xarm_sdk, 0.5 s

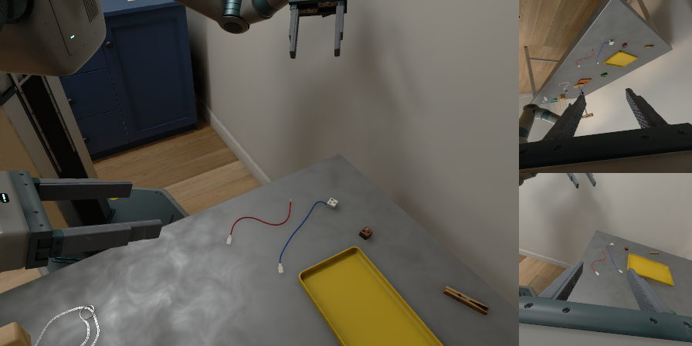R 372 -454 203, 70 54 -47, 66 -75 11, 91. L 636 -25 254, -4 -90 -43, 98 -13 18, 83. Camera 549 -760 583, -2 72 -70, 100 6 4
right.set_servo_cartesian([371.9, -454.2, 203.5, 166.6, -61.3, 53.1])
right.set_gripper_position(604)
left.set_servo_cartesian([636.0, -25.2, 253.7, 157.7, 62.5, 62.4])
left.set_gripper_position(551)

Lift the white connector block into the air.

right.set_servo_cartesian([477.8, -359.6, 162.5, 197.4, -50.1, 9.8])
right.set_gripper_position(478)
left.set_servo_cartesian([698.2, -85.9, 203.0, 133.0, 38.7, 36.3])
left.set_gripper_position(398)
